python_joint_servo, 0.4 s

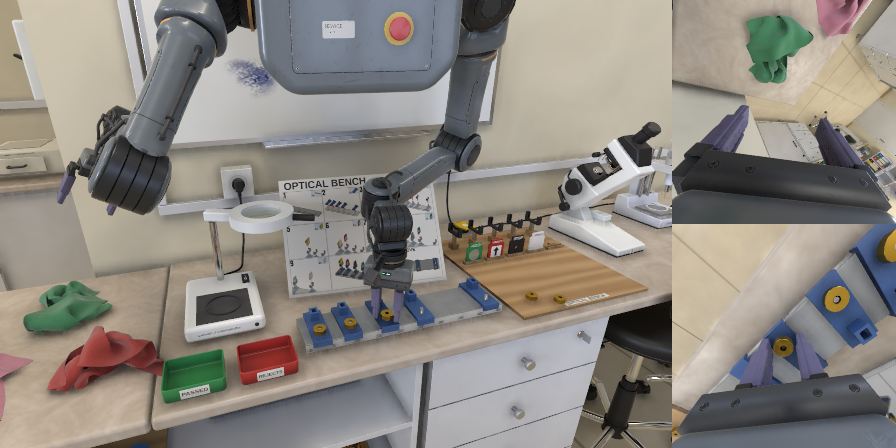R joints 25 12 -126 106 -59 -75 -149, -60 -63 51, 0 1 -100, 44 90 1, 34. L joints -41 17 33 129 14 -88 0, 191 592 257, 0 57 -82, -48 72 50, 94. Torso joints 578. Base. Camera -766 142 562, 91 -13 -39, -14 -99 -2
right.servo_j([0.439, 0.202, -2.205, 1.858, -1.030, -1.302, -2.604])
right.gripper.move(0.034)
left.servo_j([-0.722, 0.297, 0.577, 2.250, 0.239, -1.537, 0.007])
left.gripper.move(0.094)
torso.move(0.578)
base.move(0.000, 0.000, 0.000)

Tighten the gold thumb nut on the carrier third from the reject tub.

right.servo_j([0.442, 0.173, -2.204, 1.843, -1.120, -1.281, -2.705])
right.gripper.move(0.000)
left.servo_j([-0.720, 0.295, 0.579, 2.251, 0.239, -1.538, 0.004])
